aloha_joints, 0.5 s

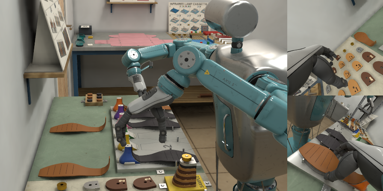R joints 90 79 -80 107 125 -78 -62, 404 -319 35, -21 2 -98, 2 100 1, 64, tips 15 6 125, 24 88 125, 6 81 125. L joints 124 82 -81 118 83 -84 37, 497 382 207, 0 0 -100, -100 -1 0, 80, tips 15 1 124, 24 -94 125, 6 -94 125. Torso joints 164. Base. Camera 597 1209 602, -12 -94 -32, -99 12 2
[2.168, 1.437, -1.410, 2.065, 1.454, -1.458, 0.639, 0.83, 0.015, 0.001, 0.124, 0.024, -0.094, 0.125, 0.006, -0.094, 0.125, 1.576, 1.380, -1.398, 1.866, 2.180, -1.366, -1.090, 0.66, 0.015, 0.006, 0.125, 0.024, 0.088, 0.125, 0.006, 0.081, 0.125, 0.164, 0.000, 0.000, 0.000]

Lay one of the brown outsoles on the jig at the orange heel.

[2.168, 1.436, -1.410, 2.064, 1.454, -1.458, 0.639, 0.84, 0.015, 0.001, 0.125, 0.024, -0.094, 0.125, 0.006, -0.094, 0.125, 1.570, 1.378, -1.400, 1.864, 2.177, -1.361, -1.095, 0.68, 0.015, 0.005, 0.125, 0.024, 0.090, 0.125, 0.006, 0.083, 0.125, 0.164, 0.000, 0.000, 0.000]
